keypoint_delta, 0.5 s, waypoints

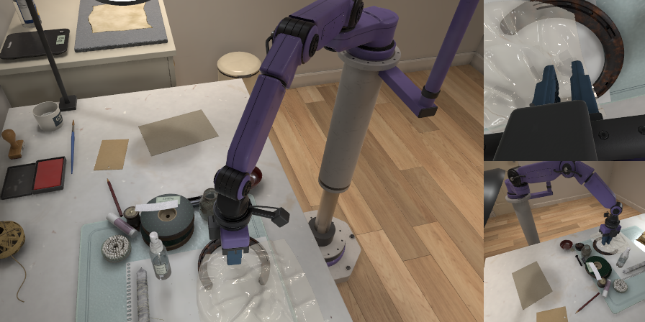R -10 684 423, 0 100 0, -12 0 99, 18. Camera 1486, 1 70 71, 100 -1 0

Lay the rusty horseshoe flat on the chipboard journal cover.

R493500559502501480498501518
